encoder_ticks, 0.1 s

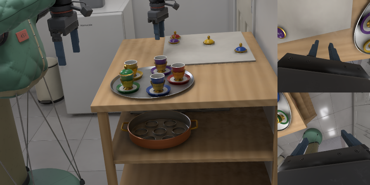R joints 106 82 -82 130 -73 107 -129, 513 -431 243, 0 0 -100, 0 -100 0, 110. L joints 118 50 -118 117 103 -76 41, 680 225 105, 0 0 -100, -34 -94 0, 34. Torso joints 576. Base. Camera 972 -1500 594, -21 89 -40, 98 19 -9
3254,2983,1117,3527,1219,3261,575,110,3390,2620,701,3384,3217,1179,2520,34,576,0,0,2048

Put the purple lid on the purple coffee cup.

3254,2983,1117,3527,1219,3261,574,110,3392,2671,689,3369,3203,1162,2460,34,576,0,0,2048
